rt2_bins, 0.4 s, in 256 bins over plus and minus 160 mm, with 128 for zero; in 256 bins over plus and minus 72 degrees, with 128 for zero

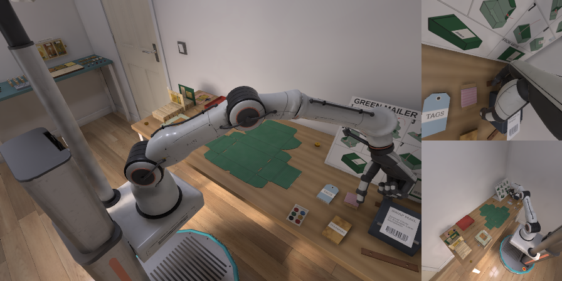R 544 -583 41, -51 -3 -86, 67 -64 -37, 53, tips 22 15 177, 21 117 178, 9 62 106, -14 57 94, -31 55 85. Base. Camera -173 -557 749, 55 58 -60, 67 -74 -10

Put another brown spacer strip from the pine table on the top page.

0 128 129 125 128 128 128 156 128 128 128 128 128 128 128 128 128 128 128 128 128 128 128 128 128 128
